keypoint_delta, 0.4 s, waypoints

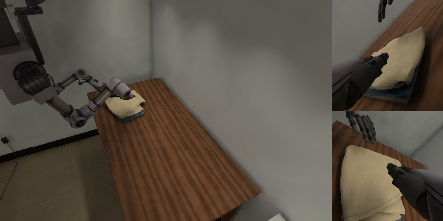R -250 861 1067, 0 100 -4, -3 4 100, 30, tips 55 104 74, 30 143 96, 5 154 102, -20 144 98, -44 122 85. L -496 934 1297, 14 99 -3, -98 15 12, 29, tips 55 -104 75, 30 -143 97, 5 -153 102, -20 -145 98, -44 -122 85. Base. Camera 1015, 3 64 77, 100 -4 0

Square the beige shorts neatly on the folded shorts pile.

R500500500500501504500501495t501500500m500500500r500500500l500500500 L483564475569494490552472486t500500500i500500500m500500501r500500500l500500500 B500500500
